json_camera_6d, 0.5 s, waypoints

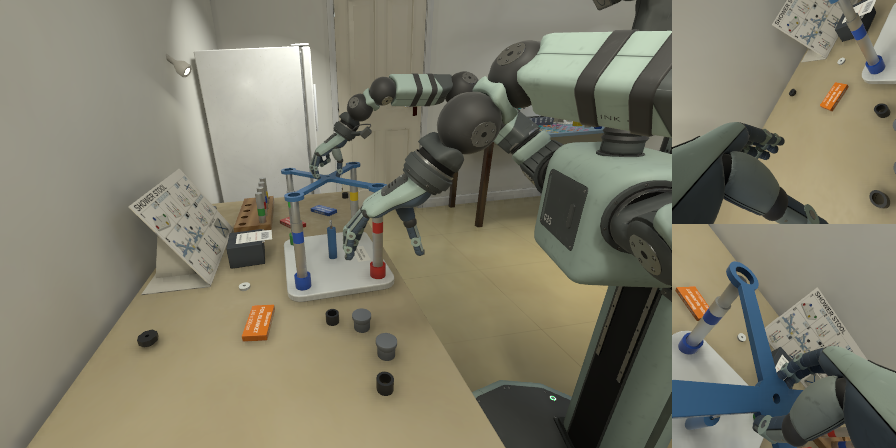R -22 -136 916, 5 91 41, -99 10 -11, 40, tips 12 13 104, 19 65 105, 6 66 105, -9 36 46. L 72 36 481, 5 92 40, 99 1 -16, 81, tips 13 10 103, 18 -89 104, 3 -89 105, -11 -90 102. Base. Camera 521, -5 -92 -40
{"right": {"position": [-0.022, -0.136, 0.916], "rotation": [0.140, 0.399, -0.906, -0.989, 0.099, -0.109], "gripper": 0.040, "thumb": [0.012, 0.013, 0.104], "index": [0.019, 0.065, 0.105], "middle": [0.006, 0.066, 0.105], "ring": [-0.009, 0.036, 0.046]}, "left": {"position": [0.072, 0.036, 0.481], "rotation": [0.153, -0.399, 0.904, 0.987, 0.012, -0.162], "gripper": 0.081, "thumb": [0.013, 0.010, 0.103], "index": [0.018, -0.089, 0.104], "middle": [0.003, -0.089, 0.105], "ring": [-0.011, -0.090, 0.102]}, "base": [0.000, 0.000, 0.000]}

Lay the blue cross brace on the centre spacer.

{"right": {"position": [-0.019, -0.091, 0.936], "rotation": [0.138, 0.398, -0.907, -0.989, 0.101, -0.106], "gripper": 0.025, "thumb": [0.015, 0.034, 0.100], "index": [0.018, 0.054, 0.104], "middle": [0.006, 0.056, 0.103], "ring": [-0.009, 0.036, 0.047]}, "left": {"position": [0.072, 0.036, 0.481], "rotation": [0.153, -0.399, 0.904, 0.987, 0.012, -0.162], "gripper": 0.081, "thumb": [0.013, 0.010, 0.103], "index": [0.018, -0.089, 0.104], "middle": [0.003, -0.089, 0.105], "ring": [-0.011, -0.090, 0.102]}, "base": [0.000, 0.000, 0.000]}
